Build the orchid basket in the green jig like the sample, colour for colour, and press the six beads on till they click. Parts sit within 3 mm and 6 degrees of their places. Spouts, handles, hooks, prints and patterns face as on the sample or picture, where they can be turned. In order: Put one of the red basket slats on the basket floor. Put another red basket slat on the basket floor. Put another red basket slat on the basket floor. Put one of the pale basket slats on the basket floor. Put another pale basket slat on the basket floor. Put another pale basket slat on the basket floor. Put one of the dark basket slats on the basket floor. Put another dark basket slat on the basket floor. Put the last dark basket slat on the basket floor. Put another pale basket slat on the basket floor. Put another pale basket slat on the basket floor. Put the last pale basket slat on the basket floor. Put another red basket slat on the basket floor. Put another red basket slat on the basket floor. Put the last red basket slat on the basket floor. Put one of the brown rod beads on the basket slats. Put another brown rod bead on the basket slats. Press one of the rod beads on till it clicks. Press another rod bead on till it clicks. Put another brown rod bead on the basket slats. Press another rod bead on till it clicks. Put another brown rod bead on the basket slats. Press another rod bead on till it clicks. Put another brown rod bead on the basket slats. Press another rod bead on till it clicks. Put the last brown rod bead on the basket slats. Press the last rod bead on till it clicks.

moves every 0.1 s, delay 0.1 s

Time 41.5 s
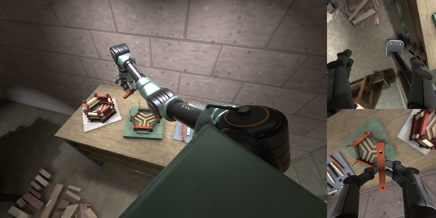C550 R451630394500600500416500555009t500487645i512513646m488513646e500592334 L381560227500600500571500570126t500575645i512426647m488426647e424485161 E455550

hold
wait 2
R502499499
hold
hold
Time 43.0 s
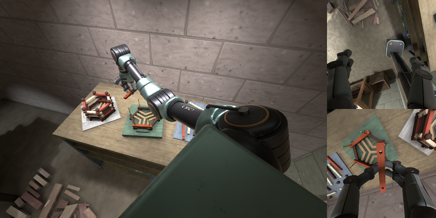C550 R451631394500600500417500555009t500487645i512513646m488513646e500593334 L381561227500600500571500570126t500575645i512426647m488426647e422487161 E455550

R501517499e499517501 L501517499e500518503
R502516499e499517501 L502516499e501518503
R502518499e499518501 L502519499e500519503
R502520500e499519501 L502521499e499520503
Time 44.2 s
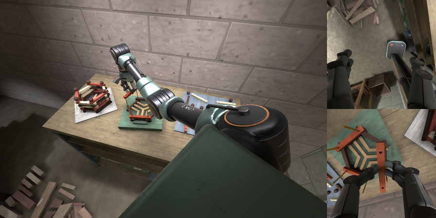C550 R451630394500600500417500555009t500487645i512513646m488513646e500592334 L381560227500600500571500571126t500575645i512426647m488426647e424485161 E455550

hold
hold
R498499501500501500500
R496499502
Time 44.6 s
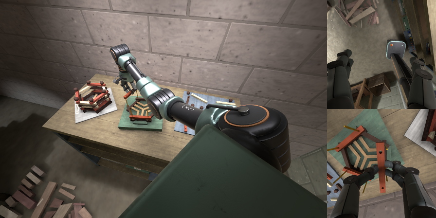C550 R451630394500600500417500556009t500487645i512513646m488513646e500591334 L381560227500600500571500570126t500575645i512426647m488426647e423485161 E455550

R494500503
R494501503
R497502502
R499502501
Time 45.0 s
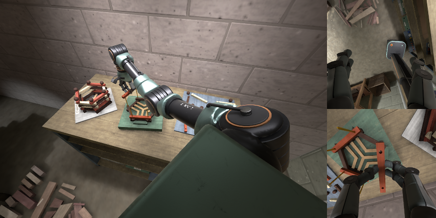C550 R448631396500600500417500556009t500487645i512513646m488513646e498588335 L381560227500600500571500570126t500575645i512426647m488426647e423485161 E455550

R501503500
R502503499
R502504499
R501503499
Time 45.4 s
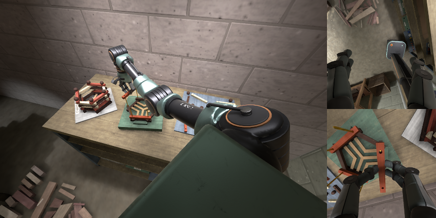C550 R448632396500600500417500556009t500487645i512513646m488513646e498588335 L381560227500600500571500570126t500575645i512426647m488426647e423485161 E455550

R501501499
hold
hold
R502504499
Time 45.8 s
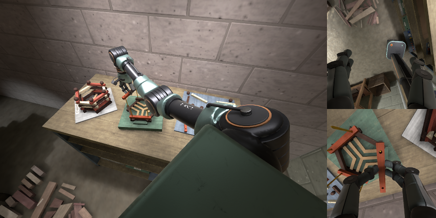C550 R448633396500600500417500556009t500487645i512513646m488513646e498588335 L381560227500600500571500570126t500575645i512426647m488426647e423485161 E455550

R502510499
R501518500
R501524500
R501528499
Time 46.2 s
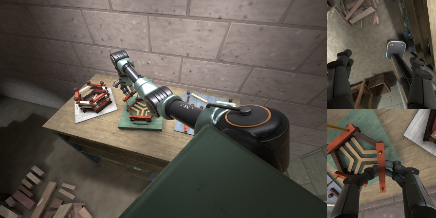C550 R448641396500600500417500556009t500487645i512513646m488513646e498590334 L381560227500600500571500570126t500575645i512426647m488426647e423485161 E455550

R501529499
R501525499
R501518499t500518492i500485494m500485494
R502510499t500506498i500495498m500495498
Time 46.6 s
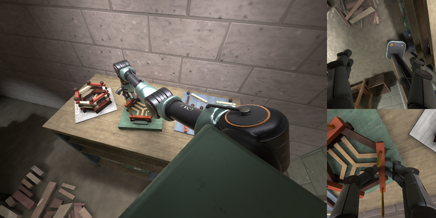C550 R448652396500600500417500556009t500487645i512513646m488513646e498590334 L381560227500600500571500570126t500575645i512426647m488426647e423485161 E455550

R502505499t500499500i500501500m500501500
R501502499t500498500i500502500m500502500
R501500499t500497500i500503500m500503500
hold
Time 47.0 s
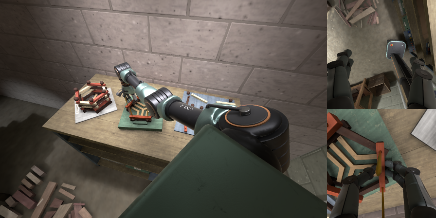C550 R448654396500600500417500556014t500484645i512515646m488515646e498590334 L381560227500600500571500570126t500575645i512426647m488426647e423485161 E455550

hold
R501494499t500499500i500501500m500501500
R501487499t500499500i500501500m500501500
R502477499t500498500i500501500m500501500
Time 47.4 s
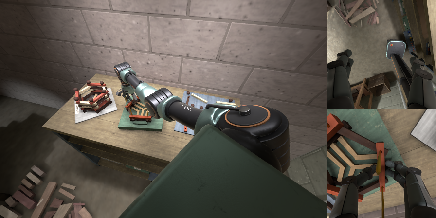C550 R448653396500600500417500556018t500482645i512517646m488517646e498590333 L381560227500600500571500570126t500575645i512426647m488426647e423485161 E455550

R502468499i500501500m500501500 L501499499
R501462499i500501500
R502459500m500501500
R504466500500501500500
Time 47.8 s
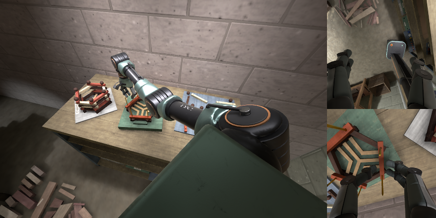C550 R448639396500600500417499556020t500481645i512518646m488518646e498590334 L381560227500600500571500570126t500575645i512426647m488426647e423485161 E455550

R508475502500502500500
R517482506499504500500
R527486510499506501500
R539492514500509502500
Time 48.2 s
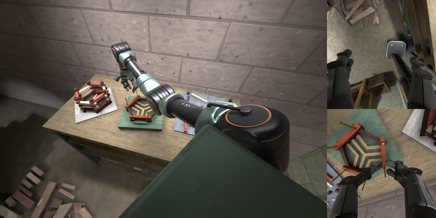C550 R453628398499600500420500560021t500480645i512518646m488518646e500588336 L381560227500600500571500570126t500575645i512426647m488426647e424485161 E455550

R549496517500511502500
R558498520499513502500
R561500520499514502500
R563501519499514501500
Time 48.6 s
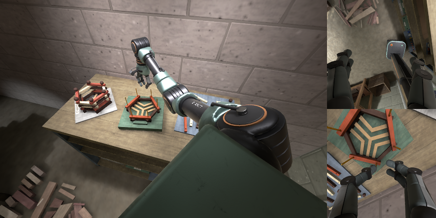C550 R475627406496600500432498573021t500480645i512518646m488518646e515593341 L381560227500600500571500570126t500575645i512426647m488426647e423485161 E455550

R562502516499514501500
R564504514498514501500
R563507511498514500500
R563509508499514500500
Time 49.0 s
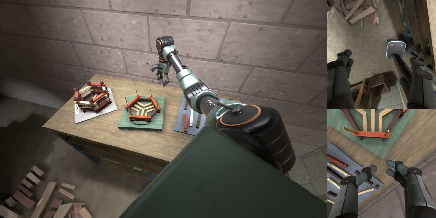C550 R502629413495600498449499586021t500480645i512518646m488518646e537593345 L381560227500600500571500570126t500575645i512426647m488426647e423485161 E455550

R564510505499514500500
R564511503498513499500
R563513501498513499500
R562514499499513499500
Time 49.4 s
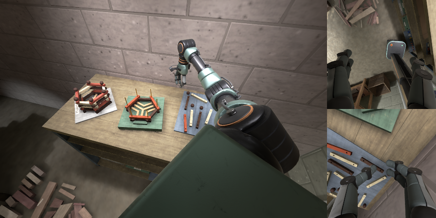C550 R533635416495600497470501595021t500480645i512518646m488518646e563589344 L380560227500600500571500571126t500575645i512426647m488426647e423485161 E455550

R563514498499514499500
R562514497500514499500
R563515496500514498500
R563515494500513498500
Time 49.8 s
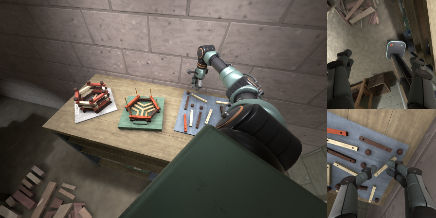C550 R558641416496600497489503599021t500480645i512518646m488518646e577583340 L380560227500600500571500570126t500575645i512426647m488426647e423485161 E455550

R562516493500513499500
R560517492500512499500
R558518490500511498500
R554520487501509498500
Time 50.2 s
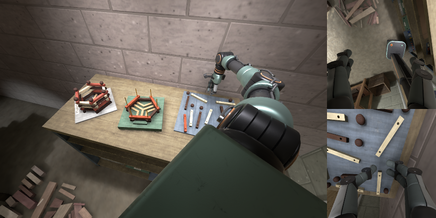C550 R588650413498600497510503599021t500480645i512518646m488518646e588575336 L380560227500600500571500571126t500575645i512426647m488426647e422485162 E455550

R547519486502507498500
R536516487502505498500
R526512489501504498500
R516508492
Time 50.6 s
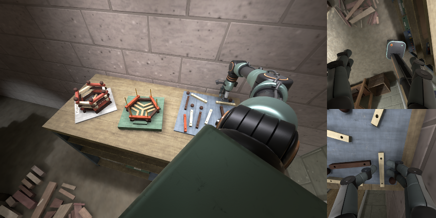C550 R604657408500600499518501598021t500480645i512518646m488518646e591573334 L380560227500600500571500571126t500575645i512426647m488426647e422485162 E455550

R509505495501501500500
hold
R501499498
hold
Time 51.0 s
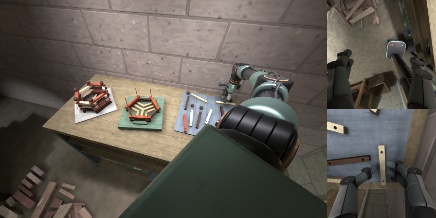C550 R607659407500600500520500598021t500480645i512518646m488518646e592574333 L380560227500600500571500571126t500575645i512426647m488426647e422485162 E455550

hold
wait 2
R499498499
R499498498
R499498498
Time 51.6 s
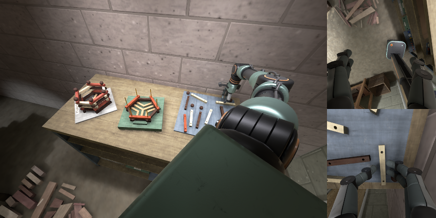C550 R607659407500600500520500598021t500480645i512518646m488518646e592574333 L380560227500600500571500570126t500575645i512426647m488426647e422485162 E455550

hold
hold
hold
R500502499
R501506500
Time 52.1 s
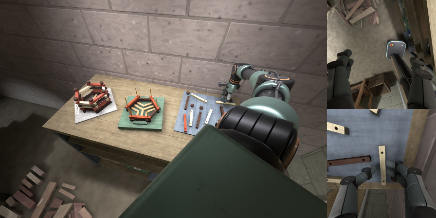C550 R607659407500600500520500598021t500480645i512518646m488518646e592573333 L380560227500600500571500570126t500575645i512426647m488426647e422485162 E455550

R501510500
R500513500
R500512499
R500511499t500504500i500496500m500496500
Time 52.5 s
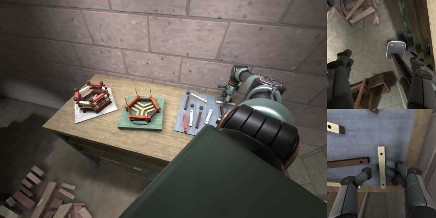C550 R607665407500600500520500598021t500480645i512518646m488518646e587581334 L380560227500600500571500570126t500575645i512426647m488426647e422485162 E455550

R500507499500501499500t500505500
R499504498i500496500m500496500
Rt500505500i500495500m500495500
Rt500499500m500500501
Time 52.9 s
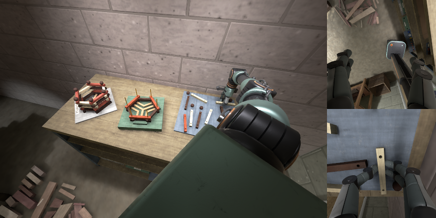C550 R607668407500600500521500598014t500484645i512515646m488515647e585583335 L380560227500600500571500570126t500575645i512426647m488426647e423485162 E455550

Rt500505498i500497499m500496499
R500499499t500515493i500490495m500489495
Rt500525487i500484492m500482491
Rt500525486i500482491m500481491
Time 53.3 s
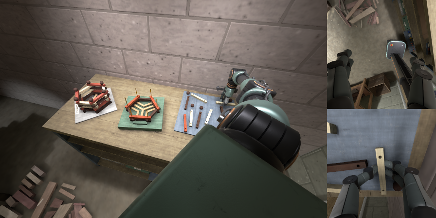C550 R607668407500600500521500598011t500485645i512513646m488514647e585583335 L380560227500600500571500570126t500575645i512426647m488426647e422485162 E455550

Ri500481491m500481491
R501494499t500524487
R500488499t500523488
R498481499
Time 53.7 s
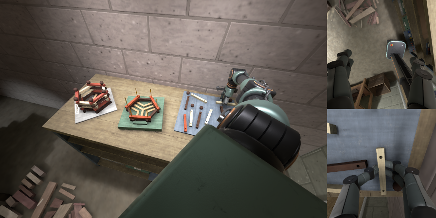C550 R607667407500600500521500598009t500487644i512513646m488514646e586581335 L380560227500600500571500570126t500575645i512426647m488426647e423485162 E455550

R494478500
R485478502499499501500
R474479505498499501500
R461481509497499501500
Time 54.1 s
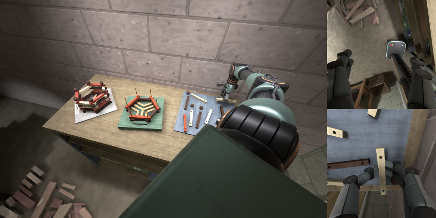C550 R602658408500600499520501598009t500487644i512513646m488513646e590575335 L380560227500600500571500570126t500575645i512426647m488426647e422485162 E455550

R452483510497499501500
R446483511497499501500
R443483510497499501500
R440481508498498501500
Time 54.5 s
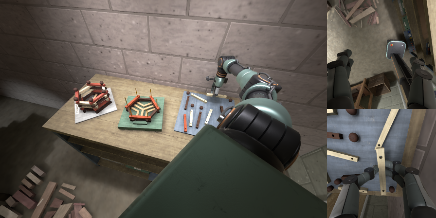C550 R584652413499600495518505598009t500487644i512513646m488513646e585579337 L380560227500600500571500570126t500575645i512426647m488426647e423485162 E455550

R440480506
R441480504500499500500
R440479502500499500500
R442479500500498500500
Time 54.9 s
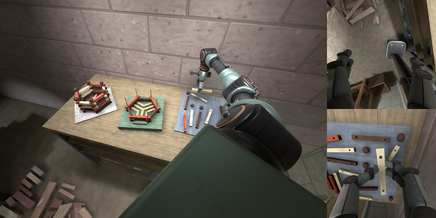C550 R557644416499600493516507598009t500487644i512513646m488513646e572585342 L380560227500600500571500570126t500575645i512426647m488426647e423485162 E455550

R440479499
R440481498501499501500
R440483498501499501500
R439484497501498500500
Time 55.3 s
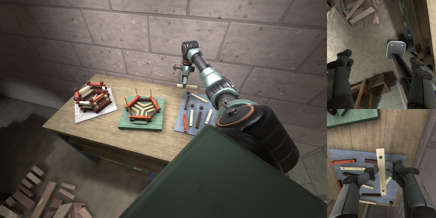C550 R528635416498600494514507599009t500487644i512513646m488513646e552590346 L380560227500600500571500570126t500575645i512426647m488426647e423485161 E455550

R438485496501498500500
R440488496502499500500
R439490496502499500500
R438492495502499500500
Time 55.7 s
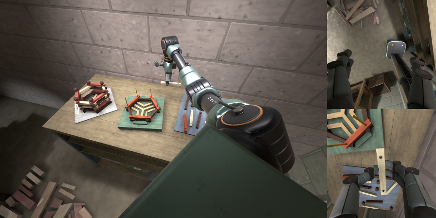C550 R504630416499600495512505599009t500487644i512513646m488513646e536590347 L380560227500600500571500570126t500575645i512426647m488426647e423485161 E455550

R440494494502499500500
R443498494502498500500
R451502493502499499500
R463504493502499499500
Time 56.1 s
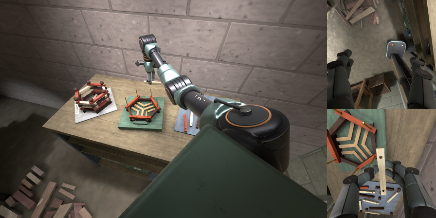C550 R475628414500600498510502600009t500487644i512513646m488513646e511582345 L381560227500600500571500570126t500575645i512426647m488426647e423485161 E455550

R472505494502499500500
R484504496
R491502498
R498500499
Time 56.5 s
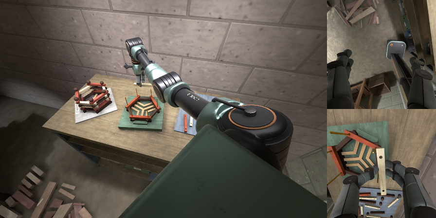C550 R464630412500600500509500600009t500487644i512513646m488513646e504578344 L381560227500600500571500570126t500575645i512426647m488426647e424485161 E455550

hold
R501499498
hold
hold
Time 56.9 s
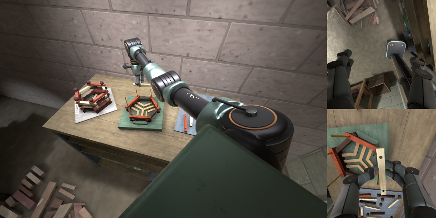C550 R463630412500600500509500600009t500487644i512513646m488513646e504578344 L381560227500600500571500570126t500575645i512426647m488426647e423485161 E455550

hold
R502499499
R503499499
hold
Rt500523489m500480491
hold
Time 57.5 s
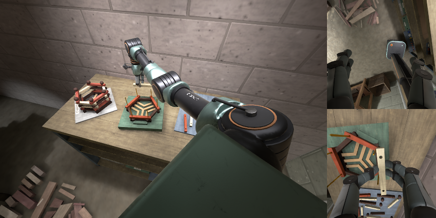C550 R463630412500600500509500600009t500487644i512513646m488513646e504579344 L381560227500600500571500570126t500575645i512426647m488426647e423485161 E455550

hold
R501499495
R500499491
R500500490
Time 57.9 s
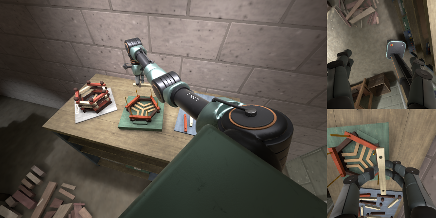C550 R463630411500600500509500600009t500487645i512513646m488513646e505581343 L381560227500600500571500570126t500575645i512426647m488426647e423485161 E455550

R500500490
R501502493
R501503496500499500500
R501503498
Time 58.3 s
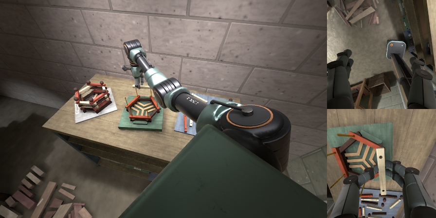C550 R463631408500600500509500600009t500487645i512513646m488513646e506585342 L381560227500600500571500570126t500575645i512426647m488426647e423485161 E455550

R501502499
R501503499
R501503499
hold
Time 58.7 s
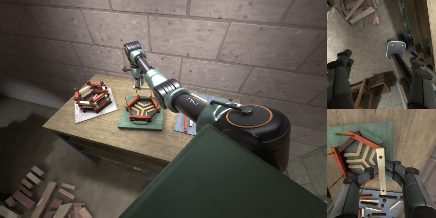C550 R463633408500600500508500600009t500487645i512513646m488513646e506586341 L381560227500600500571500570126t500575645i512426647m488426647e423485161 E455550

hold
hold
R501502499
R501507499
R501515499
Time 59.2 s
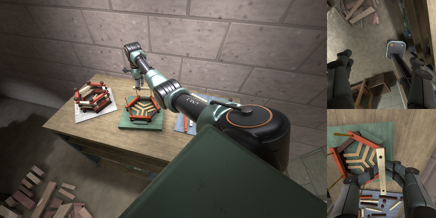C550 R463634408500600500508500600009t500487645i512513646m488513646e506586341 L381560227500600500571500570126t500575645i512426647m488426647e423485161 E455550

R501521499
R502524499
R502523499
R501519499
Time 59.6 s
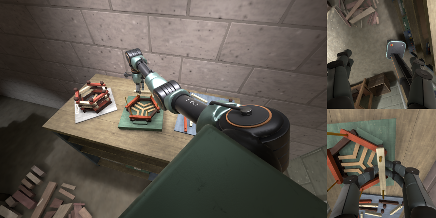C550 R463643408500600500508500600009t500487645i512513646m488513646e506587341 L381560227500600500571500570126t500575645i512426647m488426647e423485161 E455550

R501514499t500517492i500485494m500484493
R501508499t500506498i500495498m500495498
R501504499t500499500i500501500m500501500
Rt500498500i500502500m500502500
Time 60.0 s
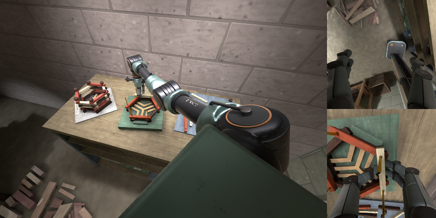C550 R463650408500600500508500600010t500486645i512513646m488514646e505587340 L381560227500600500571500570126t500575645i512426647m488426647e423485161 E455550

Rt500497500i500503500m500503500
hold
Ri500502500m500502500
Rt500499500
R501494498t500498500i500501500m500501500
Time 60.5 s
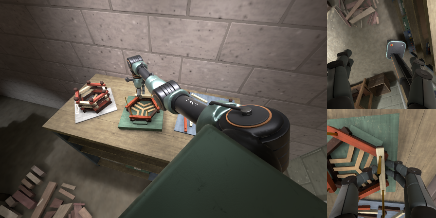C550 R463650408500600500508500600018t500482645i512517646m488517646e505587340 L381560227500600500571500570126t500575645i512426647m488426647e423485161 E455550

R501488498i500501500m500501500
R502479499i500501500
R502470499t500499500
R502464499
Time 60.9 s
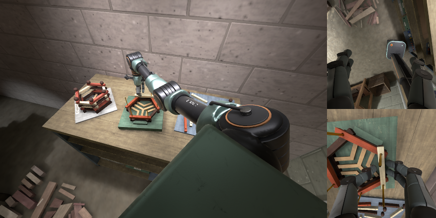C550 R463642408500600500508500600020t500481645i512518646m488518646e506587340 L381560227500600500571500570126t500575645i512426647m488426647e423485161 E455550

R502464499i500501500
R506470500500501500500
R512479501500502500500
R522486502500504500500
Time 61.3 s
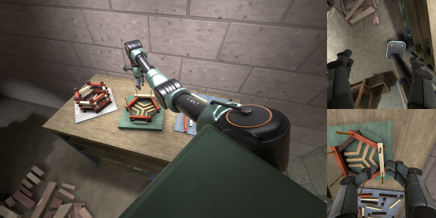C550 R465630408500600500509500600021t500480645i512519646m488518646e507586342 L381560227500600500571500570126t500575645i512426647m488426647e423485161 E455550

R533490504500506500500
R546496507499508500500
R555500508499510501500
R561503508499511501500
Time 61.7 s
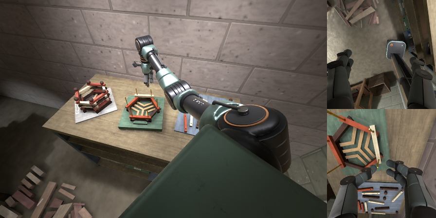C550 R481627411500600500519500598021t500480645i512519646m488518646e517590344 L381560227500600500571500570126t500575645i512426647m488426647e423485161 E455550

R562505508500510500500
R563509508500511500500
R562513506500511500500
R562517505500511500500
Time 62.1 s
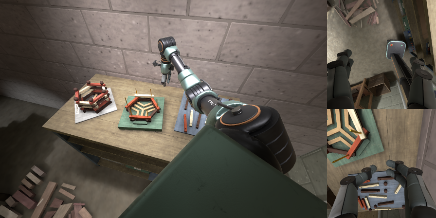C550 R507630414499600500535501594021t500480645i512519646m488518646e538593345 L381560227500600500571500570126t500575645i512426647m488426647e423485161 E455550

R561519505500511500500
R560521505500511500500
R560522504500511500500
R559523504500510499500
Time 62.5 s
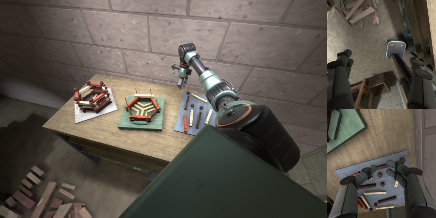C550 R534640417499600500550501586021t500480645i512519646m488518646e560592343 L380560227500600500571500570126t500575645i512426647m488426647e423485161 E455550

R557525504500509499500
R551527503500508500500
R542526501501507500500
R533524500501505499500
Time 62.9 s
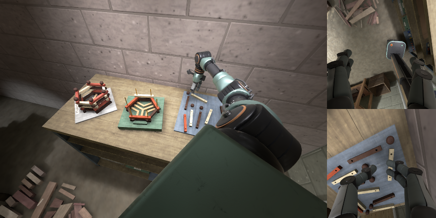C550 R557651419499600499562501579021t500480645i512519646m488518646e570588341 L380560227500600500571500570126t500575645i512426647m488426647e423485162 E455550

R523519500
R513512500500501499500
R507506499
R503502498
